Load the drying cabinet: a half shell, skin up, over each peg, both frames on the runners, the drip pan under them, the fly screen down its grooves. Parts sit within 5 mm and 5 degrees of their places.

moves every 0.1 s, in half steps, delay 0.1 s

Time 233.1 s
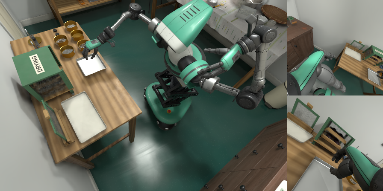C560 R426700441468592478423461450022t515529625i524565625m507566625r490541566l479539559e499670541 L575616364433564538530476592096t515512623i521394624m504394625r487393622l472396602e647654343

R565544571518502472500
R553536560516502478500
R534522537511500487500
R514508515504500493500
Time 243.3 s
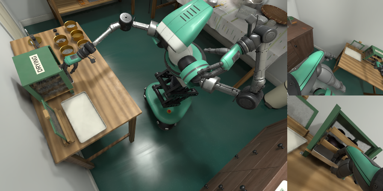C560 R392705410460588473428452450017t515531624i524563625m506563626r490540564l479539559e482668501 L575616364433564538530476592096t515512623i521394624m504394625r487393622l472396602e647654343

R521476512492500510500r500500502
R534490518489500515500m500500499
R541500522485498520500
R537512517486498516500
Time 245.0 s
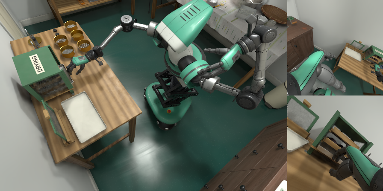C560 R397711412449578464436437456038t514520624i524574625m506574625r490540566l479539559e483680512 L576616364433564538530477592096t515512623i521394624m504394625r487393622l472396602e647654343

R481504487
R481504487
R481504487
R485504489
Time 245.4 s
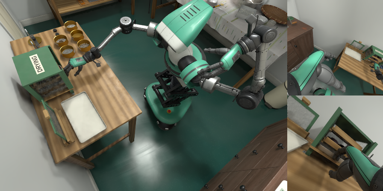C560 R394712409449578464436437456042t514519624i524575625m506575625r490540566l479539559e482680507 L575616364433564538530477592096t515512623i521394624m504394625r487393622l472396602e647654343

R488502492
R493500496
hold
Rm501500501
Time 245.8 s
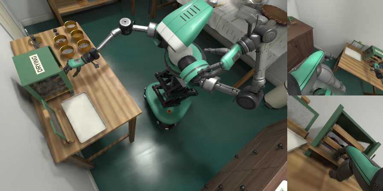C560 R392712408449578464436437456042t514519624i524575625m506575625r490540566l479539559e481680505 L575616364433564538530476592096t515512623i521394624m504394625r487393622l472396602e647654343

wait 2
R519496513t501505500i500495500m500495500
R540492526m499494499e511490548
R556480540499502497500i500495500
R559464545499506491500i500499500
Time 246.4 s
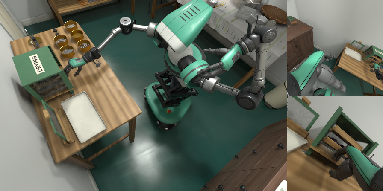C560 R397711411449578464436437456033t515522624i524571625m506571625r490540566l479539559e483679513 L575616364433564538530476592096t515512623i521394624m504394625r487393622l472396602e647654343

R543440542498512482500t500508499i499496499m500496499r500500498l500501499
R522420535496518473500t500499500i500499500m501500500r501500500l500500501
R504408527496522469500t500507498i500495499m500497499r500500499l500500499
R498408525494522468500t500497501i500501501m500502501r500500501l500500501
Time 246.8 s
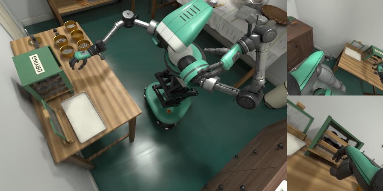C560 R404699419456583467424445464027t515526624i523568625m506568625r490540565l479539559e486669519 L576615364433564538530477592096t515512623i521394624m504394625r487393622l472396602e647654343

R496408524494522468500
R496408524494524468500
R497406522496524469500t500499500i500501500
R499408523496522469500
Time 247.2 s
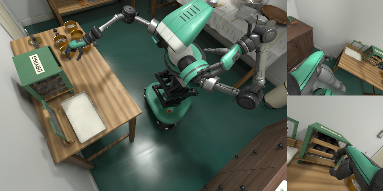C560 R403681424469590469410462480030t515524625i523569626m506569625r490540566l479539560e486661515 L575616364433564538530477592096t515512623i521394624m504394625r487393622l472396602e647654343

R496408524494522468500
R496410524494522468500
R497418522495522471500
R498430518498518476500
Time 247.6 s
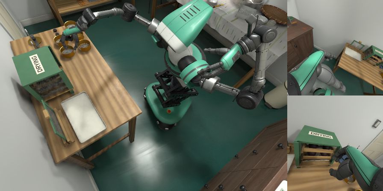C560 R403662429487594469401485497030t515524624i523569626m506569625r490540566l479539560e487652505 L575616364433564538530477592096t515512623i521394624m504394625r487393622l472396602e647654343

R499456510498512487500
hold
R499498502
R499500502500500500500
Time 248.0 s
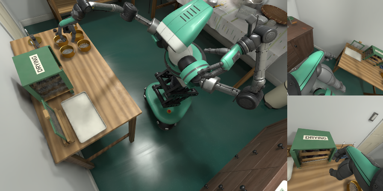C560 R403656431491595469400491502030t515524624i523569626m506569625r490540566l479539560e487649500 L575616364433564538530476592096t515512623i521394624m504394625r487393622l472396602e647654343

hold
hold
B501499503
B505495512
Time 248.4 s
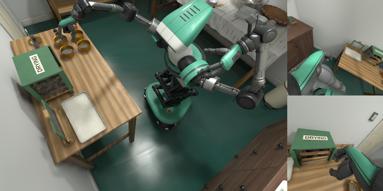C560 R403656431491595469400491502030t515524624i523569626m506569625r490540566l479539560e487649500 L576616364433564538530476592096t515512623i521394624m504394625r487393622l472396602e647654343

B512489526
B519483540
B526478553
B531474564
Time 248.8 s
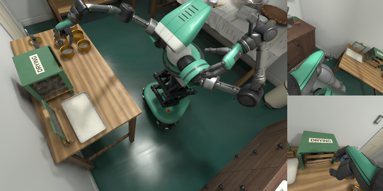C560 R398656414494595468401491492030t515524624i523569626m506569625r490540566l479539560e474649491 L576616365429564531521477595096t515512623i521394624m504394625r487393622l472396602e649654351

B535471572
B537469578
B539468581
B539468582
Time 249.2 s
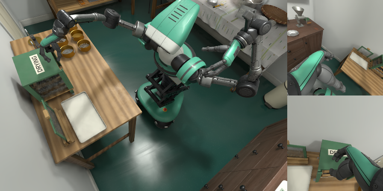C560 R393656382500595468404491474030t515524624i523569626m506569625r490540566l479539560e451649468 L577615366425564518503477597096t515512623i521394624m504394625r487393622l472396602e652654368

B538469579
B535471575
B532474567
B527478557
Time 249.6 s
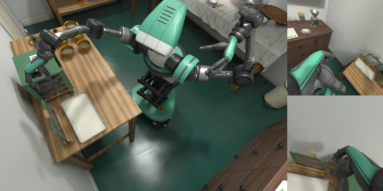C560 R394656343507595469412491454030t515524624i523569626m506569625r490540566l479539560e433649441 L577616367423564501482477596096t515512623i521394624m504394625r487393622l472396602e650654384

B521482545
B514487532
B507493517
hold
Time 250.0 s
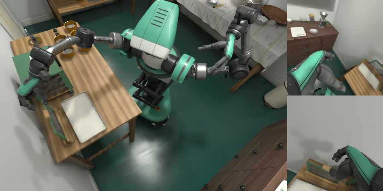C560 R398656322511595470417491444030t515524624i523569626m506569625r490540566l479539560e427649427 L577616367423564493471476593096t515512623i521394624m504394625r487393622l472396602e649654392

hold
hold
hold
hold
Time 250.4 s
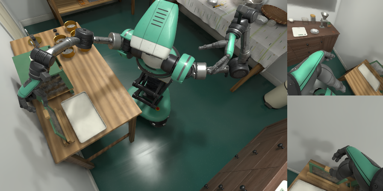C560 R399656322510595470418491444030t515524624i523569626m506569625r490540566l479539560e427649427 L578616367423564492471476593096t515512623i521394624m504394625r487393622l472396602e649654392

hold
hold
R502502501
R500518500
